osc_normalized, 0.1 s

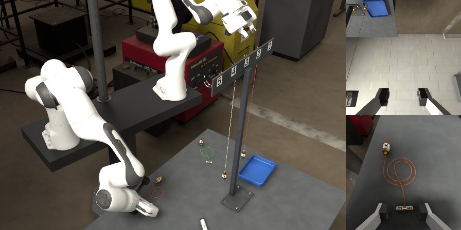R 641 -284 19, -15 73 -67, 98 20 0, 46. L 528 409 565, 76 16 -63, -20 98 0, 46. Camera 1590 -915 1259, -63 52 -57, 63 77 1

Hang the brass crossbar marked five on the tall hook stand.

[-0.002, -0.001, -0.004, 0.000, 0.000, 0.000, -0.15, 0.000, 0.000, 0.000, 0.000, 0.000, 0.000, -0.15]
